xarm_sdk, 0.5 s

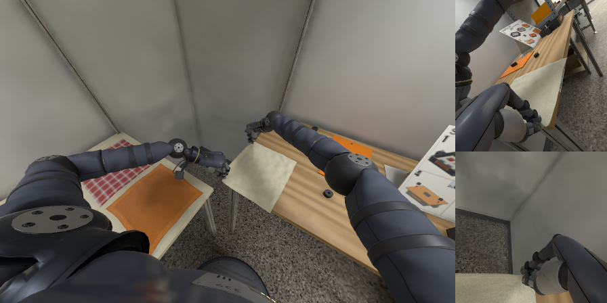R 691 104 25, 0 0 -100, 71 71 0, 0, tips 13 37 125, 23 47 125, 7 50 126, -10 43 56, -22 42 51. L 447 162 25, 11 -32 -94, -30 89 -34, 0, tips 15 -38 125, 23 -47 125, 8 -48 126, -10 -43 56, -22 -42 51. Base. Head 20 49. Camera 124 26 574, 62 23 -75, 34 -94 0
right.set_servo_cartesian([691.2, 104.4, 24.7, 179.8, 0.1, 135.2])
right.set_gripper_position(0)
right.move_thumb(13.4, 36.9, 125.3)
right.move_index(23.5, 47.4, 124.7)
right.move_middle(7.0, 49.8, 126.2)
right.move_ring(-10.0, 43.1, 55.9)
right.move_little(-21.7, 41.7, 50.8)
left.set_servo_cartesian([446.9, 162.0, 25.0, -160.0, 0.0, -161.1])
left.set_gripper_position(0)
left.move_thumb(15.0, -38.2, 125.3)
left.move_index(23.1, -47.4, 124.8)
left.move_middle(7.8, -48.3, 126.3)
left.move_ring(-10.1, -43.0, 56.0)
left.move_little(-21.8, -41.9, 51.0)
base.move(0.0, 0.0, 0.0)
head.move(20.0, 48.6)

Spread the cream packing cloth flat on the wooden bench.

right.set_servo_cartesian([691.2, 105.0, 24.9, 179.7, 0.1, 135.2])
right.set_gripper_position(178)
right.move_thumb(15.3, 28.9, 123.8)
right.move_index(24.7, 65.2, 126.0)
right.move_middle(6.4, 65.7, 125.1)
right.move_ring(-9.9, 41.1, 62.8)
right.move_little(-20.6, 39.5, 59.4)
left.set_servo_cartesian([446.8, 162.4, 25.0, -159.9, 0.0, -161.1])
left.set_gripper_position(174)
left.move_thumb(15.1, -28.7, 124.5)
left.move_index(24.5, -65.4, 126.5)
left.move_middle(6.6, -65.5, 125.3)
left.move_ring(-9.9, -40.0, 64.8)
left.move_little(-21.0, -40.1, 57.0)
